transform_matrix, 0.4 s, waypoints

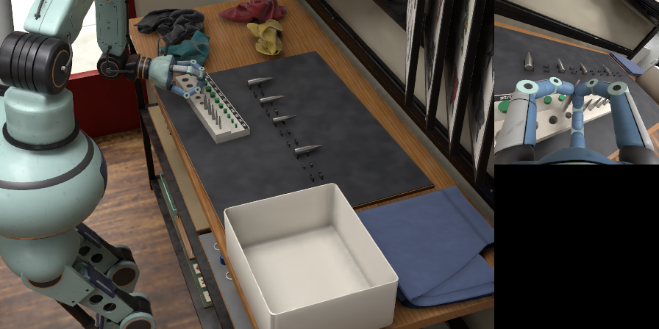R 398 215 111, 88 -43 -19, -46 -88 -12, 1, tips 0 -13 131, 5 3 132, -5 5 132. Base. Camera -42 -1422 1151, 25 74 -62, 94 -34 -3
matrix: 0.114 -0.457 0.882 0.398 -0.195 -0.881 -0.431 0.215 0.974 -0.122 -0.190 0.111; gripper: 0.001; thumb: 0.000 -0.013 0.131; index: 0.005 0.003 0.132; middle: -0.005 0.005 0.132
base: 0.000 0.000 0.000

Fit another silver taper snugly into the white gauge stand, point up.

matrix: -0.109 -0.572 0.813 0.383 -0.089 -0.809 -0.581 0.202 0.990 -0.136 0.037 0.115; gripper: 0.004; thumb: 0.000 0.001 0.122; index: -0.014 -0.008 0.113; middle: 0.013 -0.007 0.113
